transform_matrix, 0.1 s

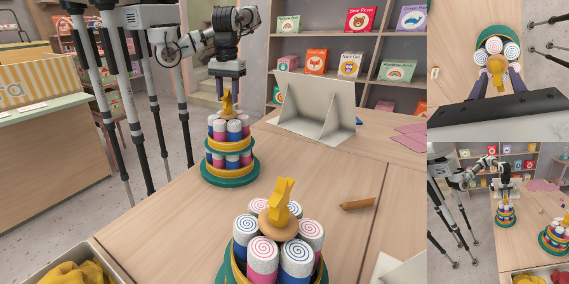R 602 -77 1042, 0 -1 -100, -100 -3 0, 45. Base. Camera 1026 -643 1274, -58 66 -49, 77 63 -6
matrix: 0.029 -1.000 0.003 0.602 -1.000 -0.029 -0.006 -0.077 0.006 -0.003 -1.000 1.042; gripper: 0.045
base: 0.000 0.000 0.000

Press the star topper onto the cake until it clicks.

matrix: 0.030 -1.000 0.003 0.602 -1.000 -0.030 -0.006 -0.077 0.006 -0.003 -1.000 1.047
